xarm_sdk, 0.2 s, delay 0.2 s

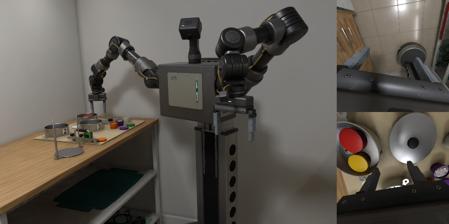R 89 -805 944, 0 0 -100, -68 74 -1, 68. L 451 476 1083, 0 0 -100, 0 -100 0, 110. Base. Camera 1290 1008 1368, -70 -68 -21, -69 72 -4
right.set_servo_cartesian([88.8, -804.8, 944.3, -179.7, 0.0, -137.4])
right.set_gripper_position(528)
left.set_servo_cartesian([451.4, 475.7, 1082.5, -180.0, 0.0, 0.0])
left.set_gripper_position(850)
base.move(0.0, 0.0, 0.0)

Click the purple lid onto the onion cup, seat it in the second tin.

right.set_servo_cartesian([86.3, -702.2, 937.6, -180.1, 0.3, -126.4])
left.set_servo_cartesian([451.6, 475.4, 1082.5, -180.0, 0.0, 0.0])
base.move(-0.1, 0.0, 0.0)
